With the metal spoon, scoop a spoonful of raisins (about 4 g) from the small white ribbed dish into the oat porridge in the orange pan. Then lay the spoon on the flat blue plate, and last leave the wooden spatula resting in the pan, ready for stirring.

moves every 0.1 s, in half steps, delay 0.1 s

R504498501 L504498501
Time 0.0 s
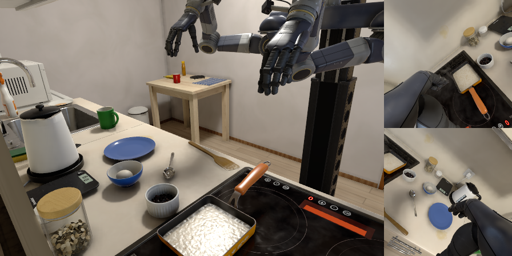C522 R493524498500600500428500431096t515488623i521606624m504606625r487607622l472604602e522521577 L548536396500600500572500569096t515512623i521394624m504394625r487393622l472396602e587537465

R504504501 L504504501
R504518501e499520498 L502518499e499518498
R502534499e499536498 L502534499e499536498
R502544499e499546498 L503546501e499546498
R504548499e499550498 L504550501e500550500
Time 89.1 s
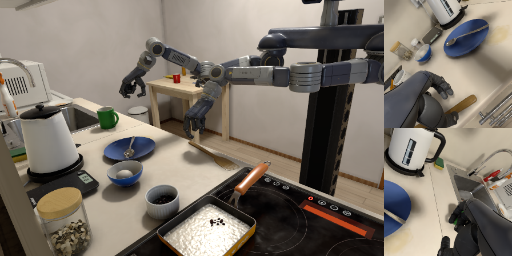C522 R433572517500600503400500491016t517525606i517569608m506544574r490540566l479539559e516556559 L498601476501600500583500556032t515477624i524430626m506430625r490460566l479461559e588545451

L497512505
hold
hold
L504498501
hold
L504500501
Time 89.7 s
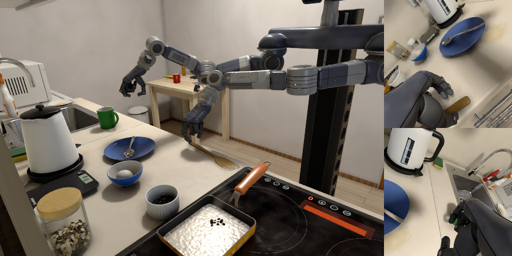C522 R433571518500600503400501491016t517525606i517569608m506544574r490540566l479539559e516556559 L496604478500600500583500556032t515477624i524430626m506430625r490460566l479461559e588548454

L504504501
L503512501501500502500
L503520501499500503500
L504524499499500503500
L504520501
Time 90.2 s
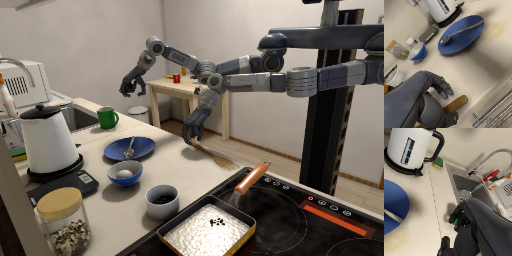C522 R433571518500600503400501491016t517525606i517569608m506544574r490540566l479539559e516556559 L496608478499600499583501556032t515477624i524430626m506430625r490460566l479461559e588549454

L504514501
L503508501
L504506499
hold
hold
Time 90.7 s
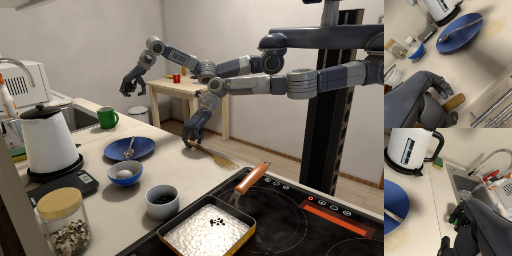C522 R433571518500600503400500491016t517525606i517569608m506544574r490540566l479539559e516556559 L496611478498600499583502556032t515477624i524430626m506430625r490460566l479461559e588551454

L504504499t500496500i500506500m500505500
L502502499
Lt500495500i500506500m500505500
L504502501t501494500i500507500m500505500
L504502499t501494500i500507500m500505500
Lt501493500i499507500m500505500
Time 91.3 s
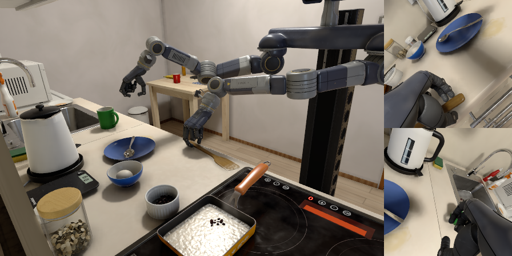C522 R433571518500600503400501491016t517525606i517569608m506544574r490540566l479539559e516556559 L496610478499600499583502556024t514476625i524437626m506437625r490460566l479461559e588551455

Lt501492499i499508499m500505500
Lt501491499i500507499m500505500
L503502497499500503500t501491499i500507499m500505500
Lt501495499i500501500m500505500
Lt501490498i499504499m500503499
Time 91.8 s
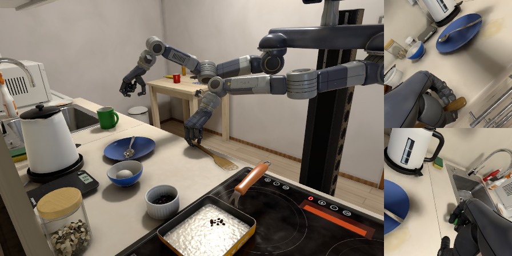C522 R433571518500600503400500491016t517525606i517569608m506544574r490540566l479539559e516556559 L496610479498600499583502556015t514474625i524445626m506443626r490460566l479461559e588551454

Lt502478494i498509497m499507496r500500498l500499498
L501500497t503468489i497513494m499511493r500500497
L501494497t504466487i496514493m499512493l501500497
L503486497t504467488i496515494m499512494r500500497l501500498
L504484499t504477492i498509497m499510495r500500497l501500498
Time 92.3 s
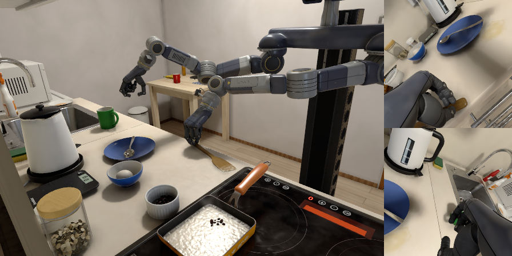C522 R433571518500600503400500491016t517525606i517569608m506544574r490540566l479539559e516556559 L496609478498600499583502556000t514460622i522453623m506448623r490460563l479461557e588551454

L502482499t504484494i498508497m499507497r500500497l500500498e501486502
L504482501t504483492i497510496m499509496r500500497l500500498
Lt501502503i501498502m501499503r499500505l500501505
L504496499
Lt501499502l500500504
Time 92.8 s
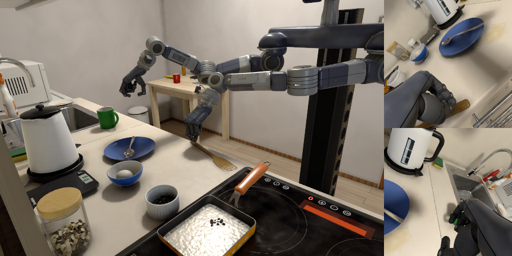C522 R433571518500600503400501491016t517525606i517569608m506544574r490540566l479539559e516556559 L496606478498600499583502556000t514459623i523451625m505450625r490460563l479461557e588548453

Lt501495499i500502499m500503499
Lt501493498i499503499m499504498r500500499l500499498
Lt501497499i499501499m500502499r500500498
Lr500499498l500500498
Li500502499r500499498
Lt500496499m500502499l500500499
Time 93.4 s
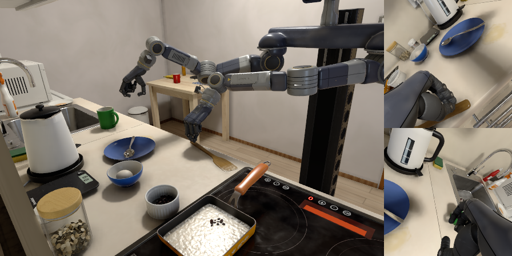C522 R433571518500600503400501491016t517525606i517569608m506544574r490540566l479539559e516556559 L496606478498600499583502556000t515459624i523450625m506450626r490460564l479460558e588548453

Lr500500498l501500499
hold
Lt500497499
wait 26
Lt500498499i499499500
Lt500508502i501488503m499505494
Lt501520503i500469504m498513477r500500501
Lt499537502i495456501m498511461r500500502l500500501
Lt500542498i492464497m500501460l500500502
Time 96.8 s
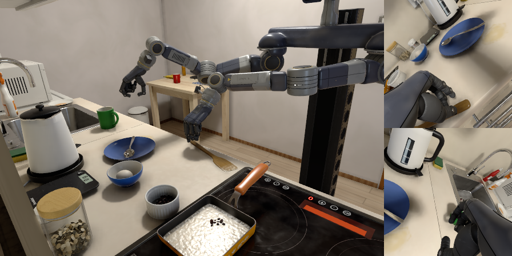C522 R433571518500600503400501491016t517525606i517569608m506544574r490540566l479539559e516556559 L496606478498600499583502556012t515472627i525428629m505460609r490459562l479461556e588548453

Lt500531496i493477495m501494474r500500502
Lt500519496i495487496m502495489r500500502l500500502
Lr500500502
Lt500504499
Lm500500499
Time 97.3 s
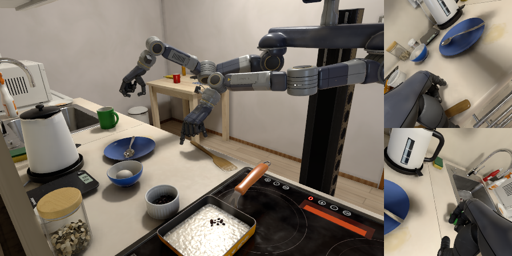C522 R433571518500600503400501491016t517525606i517569608m506544574r490540566l479539559e516556559 L496606478498600499583502556070t515512623i515396624m506457575r490459565l478461559e588548453

Lt500493501i500508501
L506498498t500489501i500512501
L507500496t500487501i500513501
L510500491500502500500t500489497i500513491
L511500490t500489491i500513485
L513500487500502500500t501487483i501511484
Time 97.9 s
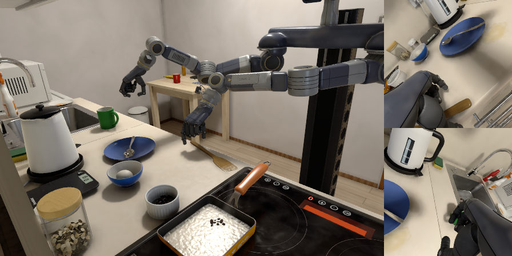C522 R433571518500600503400501491016t517525606i517569608m506544574r490540566l479539559e516556559 L497606477498600499583502556048t515498624i515412624m506457574r490459566l478461559e588548452

L515502487502504499500i502509491
L515502487t501489491i502509497
L514502485499504498500t499497499i500501499
L514502485t500492498i500505498m500500498r500500498l501500499
L514502485500502500500t500497499i500502500m500499500r500501500l501500500
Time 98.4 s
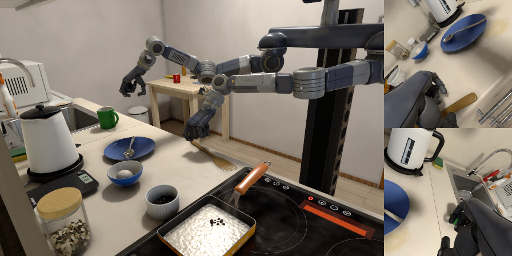C522 R433571518500600503400501491016t517525606i517569608m506544574r490540566l479539559e516556559 L499607474498600500584502554024t517482607i517428608m506457574r490459566l478461559e590548445

L515502487502504499500t501497499m500500501
L514502485t501499500r500500501l500500501
L514502485500502500500t500499499i500504499m500501500
L513502487500504500500t500493498i501509497m500500497r500499498l500500498
L511502490t500499500i500499500m500499500r500500501l500501500
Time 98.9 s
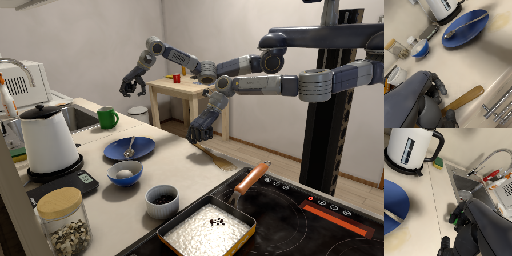C522 R433571518500600503400501491016t517525606i517569608m506544574r490540566l479539559e516556559 L503608469499600500586501551018t517477606i517431608m506457574r490460566l479461559e592549439

L510500493t500501501m500500501r500500501l500500501
L508498493499500498500
L505498496
hold
hold
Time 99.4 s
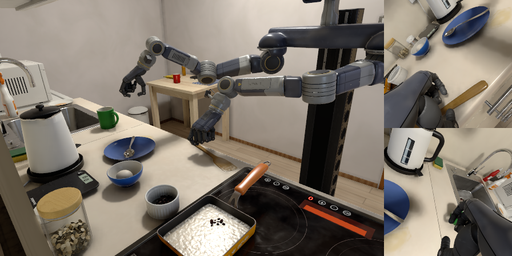C522 R433571518500600503400501491016t517525606i517569608m506544574r490540566l479539559e516556559 L504608467500600500587500550017t517476607i517430608m506457574r490460566l478461560e594549436

L503506501
L503514501501502502500e499502503
L502520499
L502524499
L504524501
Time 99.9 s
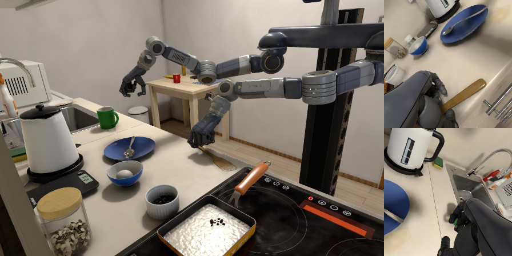C522 R433571518500600503400501491016t517525606i517569608m506544574r490540566l479539559e516556559 L504612467500600500587500549018t517476607i517430608m506457574r490460566l478461560e594550436

L504516501
L502508499
L502506499
hold
hold
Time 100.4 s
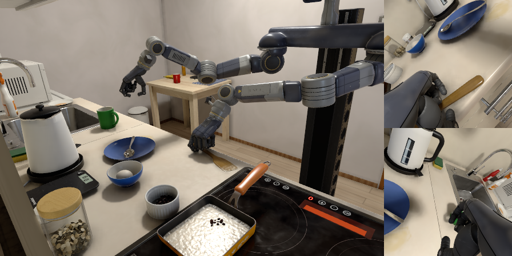C522 R433571518500600503400500491016t517525606i517569608m506544574r490540566l479539559e516556559 L504615467499600500587501549017t517476606i517430607m506457574r490460566l478461560e594552437

hold
Lt501495500i500504501
hold
Li501504500
Li500505500
hold
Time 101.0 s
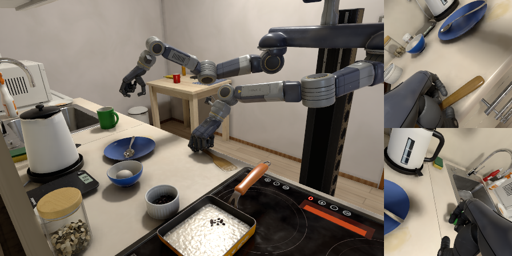C522 R433571518500600503400501491016t517525606i517569608m506544574r490540566l479539559e516556559 L504615467499600500587501549011t517472606i518434607m506457574r490460566l478461560e594552437

Lt500498501i500504501
Li500504501
Lt500497500i500504500
Lt500496500i500505500
Lt500496500i500505500
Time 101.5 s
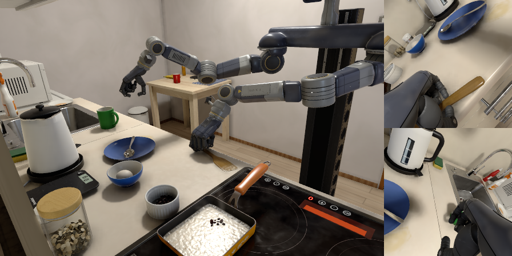C522 R433571518500600503400500491016t517525606i517569608m506544574r490540566l479539559e516556559 L504615468499600500587501549006t517469606i518439607m506457574r490460566l478461560e594552437

Lt500500499i500501499
Lt501497498i501503498m500500498r500500498l501500498
Lt501493496i501506496m500500497r500500497l501500497
Li501507497m500500497r500500497
Lt500493497i501508497m500500497r500500497l501500497
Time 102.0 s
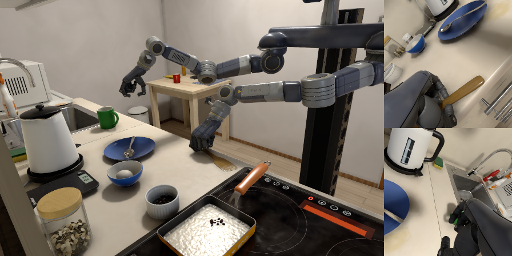C522 R433571518500600503400501491016t517525606i517569608m506544574r490540566l479539559e516556559 L504615467499600500587501549003t518467605i518440607m506457572r490460564l479461558e594552437

Lm500500497r500500497
Lm500500497r500500497l500500498
Lm500500497r500500497l500500498
hold
L504502501m500500497r500499497l500499498
L504500501
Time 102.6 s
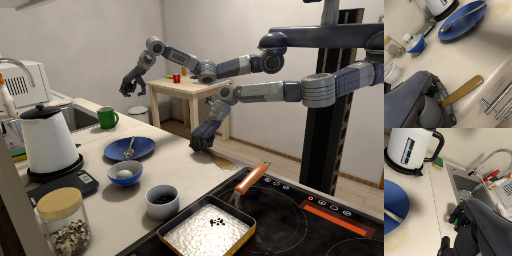C522 R433571518500600503400500491016t517525606i517569608m506544574r490540566l479539559e516556559 L504615467499600500587501549003t518466605i518440607m507457567r490460560l479461554e594552437

L504496499
L504490499m500499498r500499498l500499498
L504484499
L503480501
L503480501i502509495m500499499r499498499l500499500
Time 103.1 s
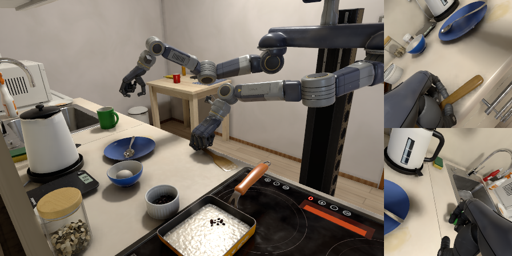C522 R433571518500600503400501491016t517525606i517569608m506544574r490540566l479539559e516556559 L504614467500600500587500549003t518466605i518440608m507456564r490458556l478459551e594552437

L503480501
L502484499
L503488501
L503492501
hold
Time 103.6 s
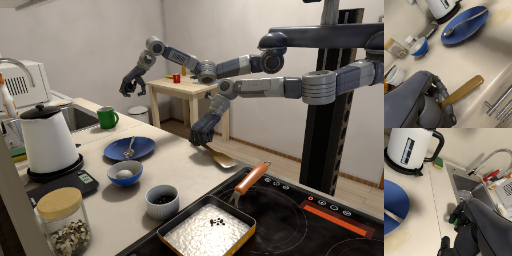C522 R433571518500600503400501491016t517525606i517569608m506544574r490540566l479539559e516556559 L504610467500600500587500549004t518466605i519441608m507455563r490457556l478458551e594550437

hold
L504498499
hold
L503494497
L502490493500502500500
L504484486501504502500
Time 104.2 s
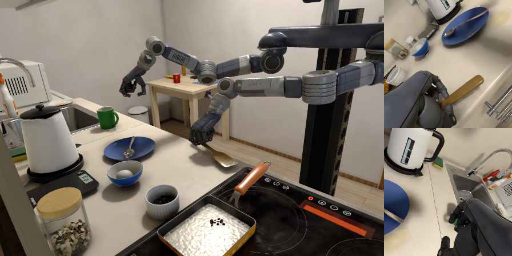C522 R433571518500600503400501491016t517525606i517569608m506544574r490540566l479539559e516556559 L504609467500600500587500549004t518466606i519441608m507455563r490457556l478458551e594550436

L505476477501508502500e510488478
L504464465501510502500e515480470
L505456456501512504500
L505452450501514504500
L504452448501516504500t501495498
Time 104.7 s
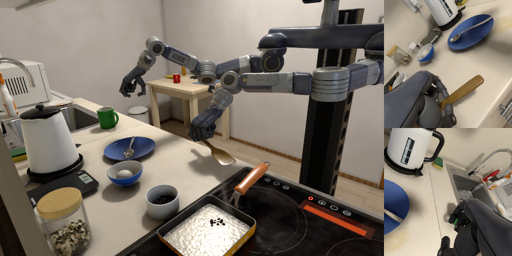C522 R433571518500600503400501491016t517525606i517569608m506544574r490540566l479539559e516556559 L504600458497600501591502541004t518466606i519441608m507455563r490457556l478458551e597546429

L504458442499516504500
L504464436499518504500
Re499498496 L506474427501518504500e530498463
L503484419501516504500
L504490415501516504500
